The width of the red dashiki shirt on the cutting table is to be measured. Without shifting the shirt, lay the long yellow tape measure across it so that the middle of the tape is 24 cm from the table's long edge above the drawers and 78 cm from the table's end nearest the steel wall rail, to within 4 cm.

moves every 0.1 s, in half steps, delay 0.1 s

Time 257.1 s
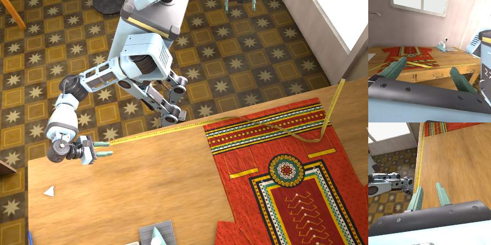C562 R401803382570564533541502409034e363772442 L547756530491507401401512510110e518791642

R420554544490496515500
R434560546491502518500
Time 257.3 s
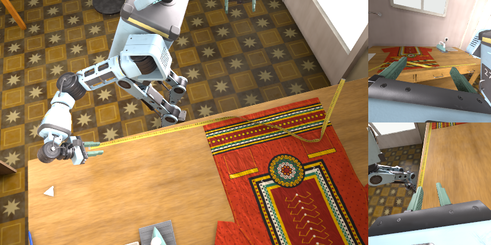C562 R390807385567566535546500411034e362770444 L547756530491507401401512510110e518791642

R447554540492504516500
R458542533493504515500
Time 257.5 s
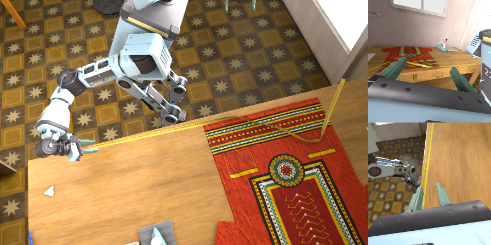C562 R383813390562571532546500411034e361771449 L547756530491507401401512510110e518790642

R472528522495504511500
R482518514
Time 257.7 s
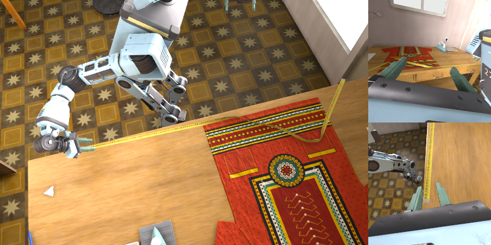C562 R378818394559575529544500410034e361772454 L547756530491507401401512510110e518790642

R491510506500502504500
hold
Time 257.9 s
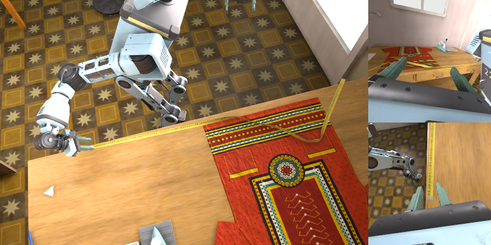C562 R376820395558577528543500410034e361772456 L547756530491507401401512510110e518790642

R500500500500500500500
hold
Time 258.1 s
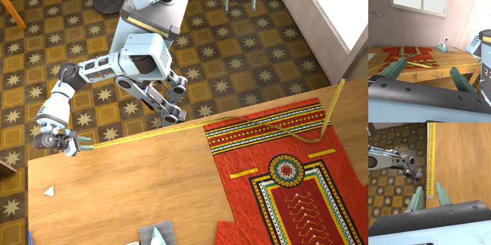C562 R375820396557578527543500410034e361772457 L547756530491507401401512510110e518790642

hold
R503504499
R504508500
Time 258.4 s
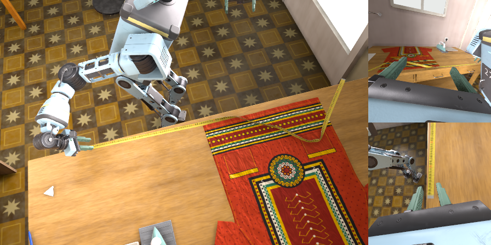C562 R375820396557577527543500410034e361772457 L547756530491507401401512510110e518790642

R504510500500502500500
R507510500
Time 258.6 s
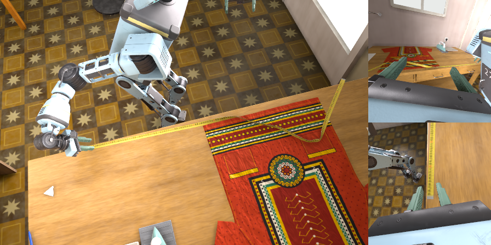C562 R376821396557577527543500410034e361772457 L547756530491507401401512510110e518790642

R507510500500502500500
R507510500
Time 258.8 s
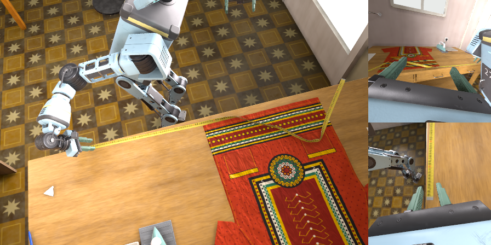C562 R377823396557577527542500409034e361773457 L547756530491507401401512510110e518790642

R504510500498502499500
R502510501
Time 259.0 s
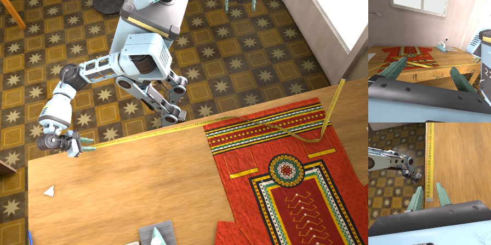C562 R377824396558577526541500409034e361774457 L547756530491507401401512510110e518790642

R500510500
R500510500
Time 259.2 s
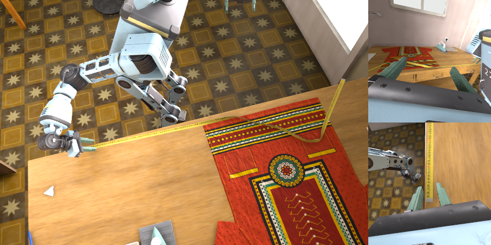C562 R377825396558577526541500409034e361774458 L547756530491507401401512510110e518790642

R500512500
R500512500
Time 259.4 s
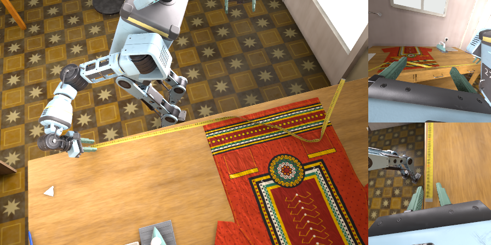C562 R377826396558577526541500409034e361775458 L547756530491507401401512510110e518790642

R501512498
R501512498
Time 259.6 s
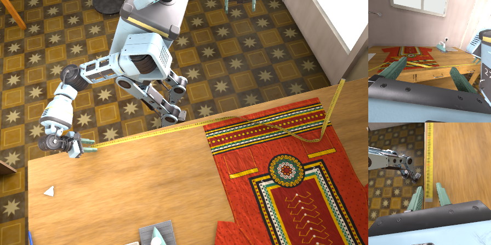C562 R377827396558577526541500409034e362775458 L547756530491507401401512510110e518790642

R500510500
R500500500
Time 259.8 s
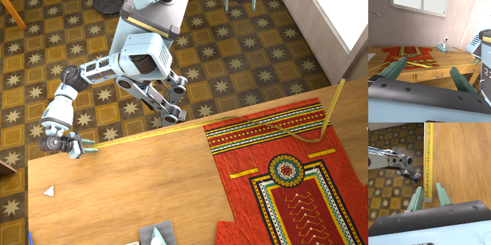C562 R378828396558577526541500409034e362776457 L547756530491507401401512510110e518790642

hold
hold
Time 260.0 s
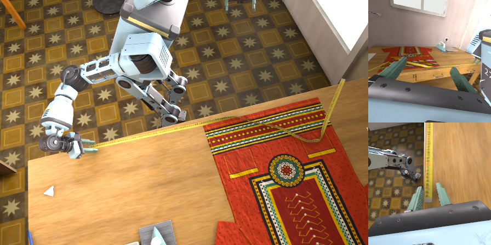C562 R378828396558577526541500409034e362776457 L547756530491507401401512510110e518790642

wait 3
R500502500
R500504500499500502466
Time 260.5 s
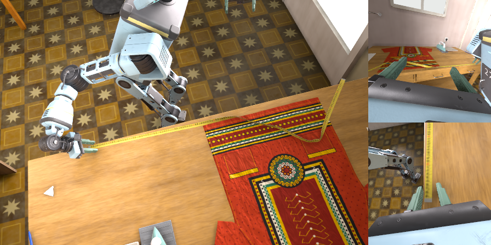C562 R378828396558577526541500409034e362776457 L547756530491507401401512510110e518790642

hold
R501504498500500500500
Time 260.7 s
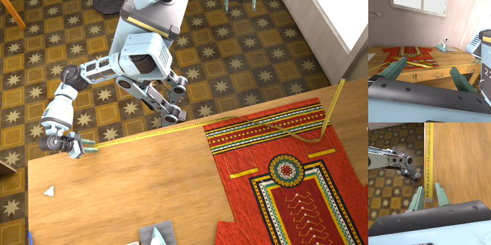C562 R377828396558578526541500409030e362776458 L547756530491507401401512510110e518790642

hold
hold
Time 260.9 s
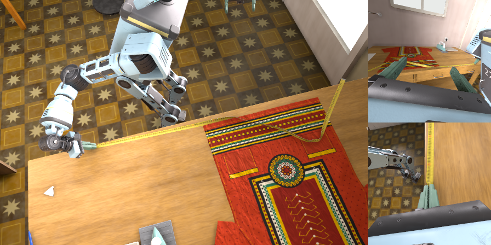C562 R377828396557578526541500409002e362776458 L547756530491507401401512510110e518790642

R501504498
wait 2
R506494499500502500500
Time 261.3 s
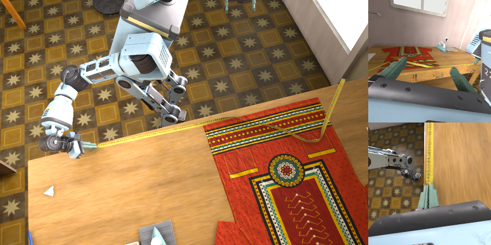C562 R377828396558578526541500409002e362776457 L547756530491507401401512510110e518790642

R510482495501504498500
R519458493500506496500
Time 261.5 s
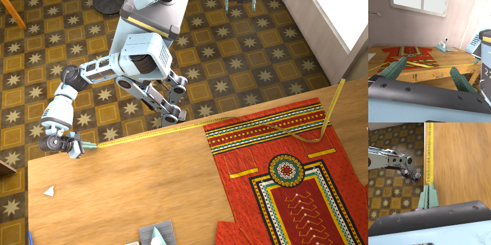C562 R378828396558578526541500409002e362776458 L547756530491507401401512510110e518790642

R527438491503508492500
R535418489504510490500
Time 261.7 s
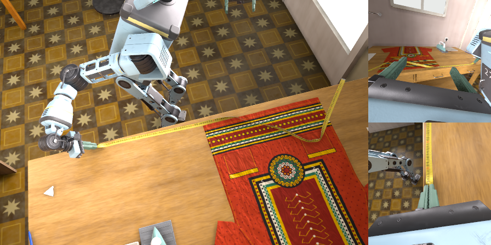C562 R380824395559577525539500408002e361774458 L547756530491507401401512510110e518790642

R540406485504512490500
R545400485505512489500
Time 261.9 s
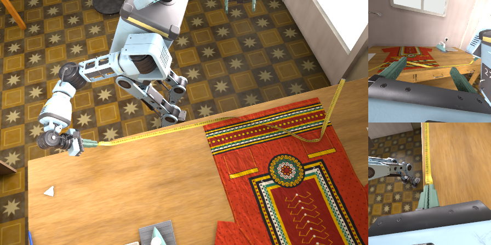C562 R383815394563574523535500406002e361771458 L547756530491507401401512510110e518790642

R547400482504512486500
R551402475502514485500
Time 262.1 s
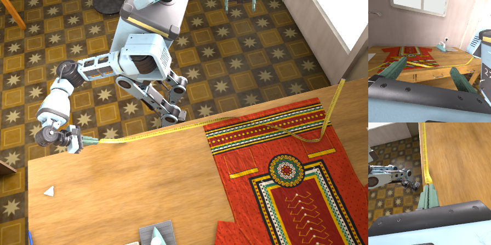C562 R388804392566572521531500405002e360767458 L547756530491507401401512510110e518790642

R555406473503514483500e499482483
R557408470504514482500
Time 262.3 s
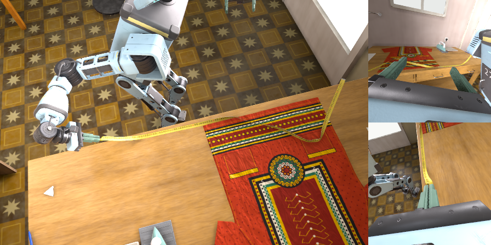C562 R394793389571568518526499403002e359764457 L547756530491507401401512510110e518790642

R559408466504514482500
R560410464503514483500e503494469
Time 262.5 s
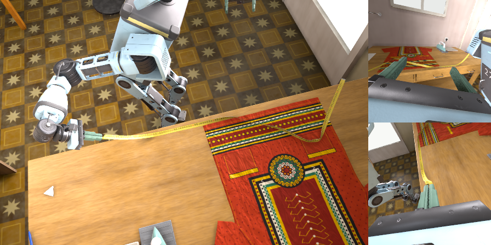C562 R400783386576563516520499402002e359762455 L547756530491507401401512510110e518791642

R560412464503514480500e506512464
R558414463501514479500e510526457
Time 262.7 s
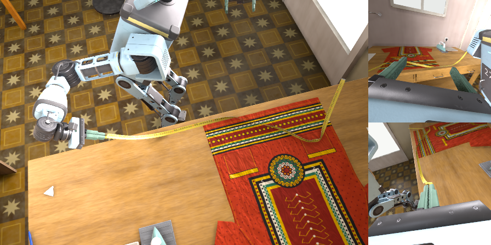C562 R407773382581558512515500401002e360761451 L547756530491507401401512510110e518790642

R558414461501514479500e512518455
R560414457501514479500e516516444
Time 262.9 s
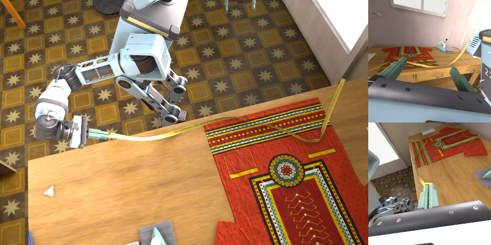C562 R411766379584553509511500401002e361763446 L547756530491507401401512510110e518790642

R558414456501514479500e517508442
R558414453499514478500e520506442
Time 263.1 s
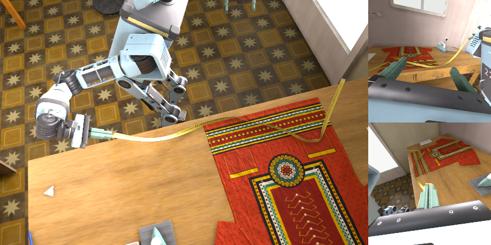C562 R420753374589545504505500400002e362764440 L547756530491507401401512510110e518791642

R556414452499514478500e523504441
R557414451499516478500e521492447
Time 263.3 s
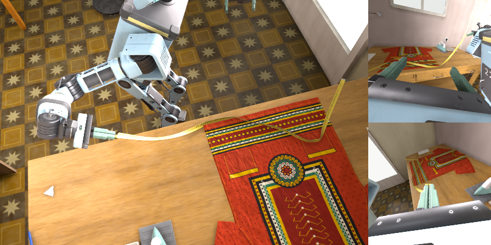C562 R424746370592540501501500400002e364764434 L547756530491507401401512510110e518790642

R556416452499516478500
R554414451498516477500
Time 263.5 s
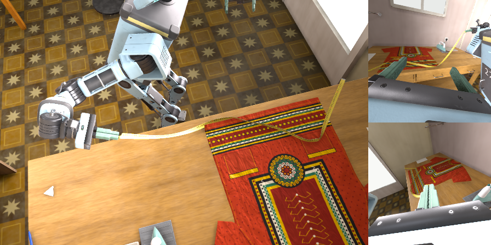C562 R432734363595531494494500400002e367764428 L547756530491507401401512510110e518790642

R551414449495516478500e531492444
R550414446495516478500e537492438
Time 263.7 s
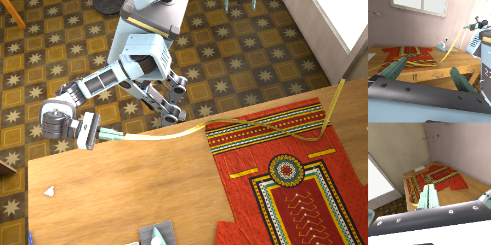C562 R438725358597522489488500401002e369761423 L547756530491507401401512510110e518791642

R551412445496516476500e540490440
R551412449495514478500e545488439
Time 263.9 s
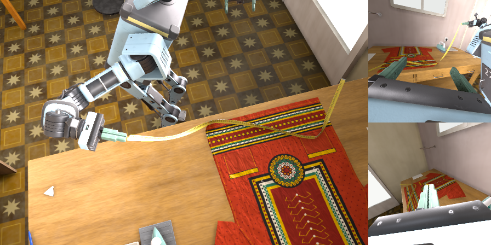C562 R444715352597514483483499402002e373760416 L547756530491507401401512510110e518790642

R550414454495514478500e556492433
R548420457496512481500e567498431
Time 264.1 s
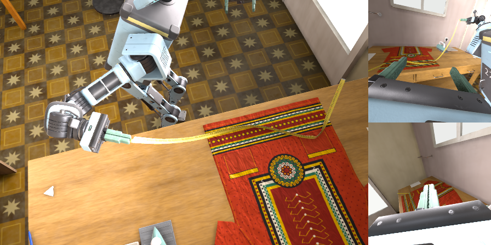C562 R448708348597508479479500402002e378758409 L547756530491507401401512510110e518790642

R545426462496510483500e573496432
R537440471496508488500e562496449
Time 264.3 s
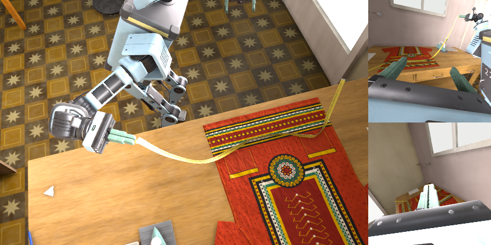C562 R455696342596498473473500404002e386758401 L547756530491507401401512510110e518791642

R529454480496506491500e552496462
R517468487498504492500e538496474
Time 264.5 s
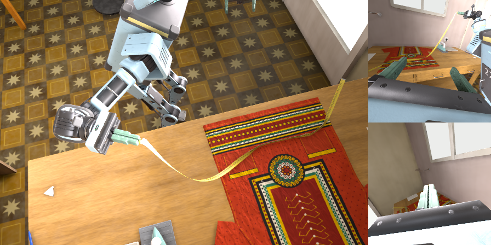C562 R460689339595493471471500404002e393757395 L548756530491507401401512510110e518790642

R511482490e524496484
R503492495e511498493
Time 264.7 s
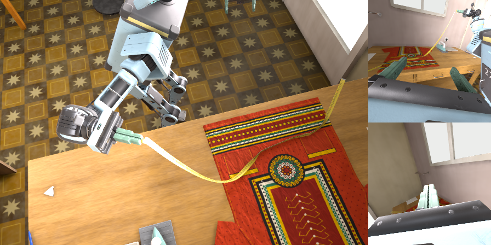C562 R462685337595490469469500405002e397757392 L548756530491507401401512510110e518791642

R501496498500502500500
hold
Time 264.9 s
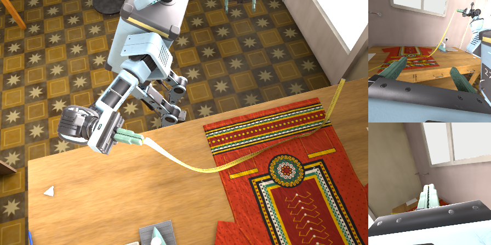C562 R462684337595490469469500405002e399756391 L547756530491507401401512510110e518790642

hold
hold
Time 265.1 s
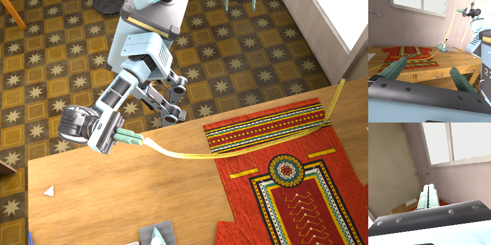C562 R462684337594490468468500405002e399756392 L547756530491507401401512510110e518790642

hold
hold
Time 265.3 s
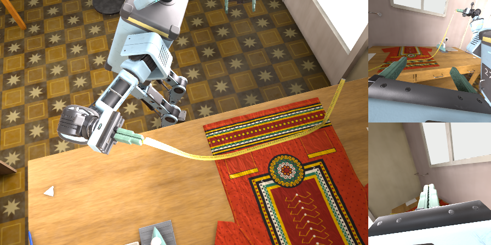C562 R462684337594490468468500405002e399756392 L547756530491507401401512510110e518791642

hold
hold
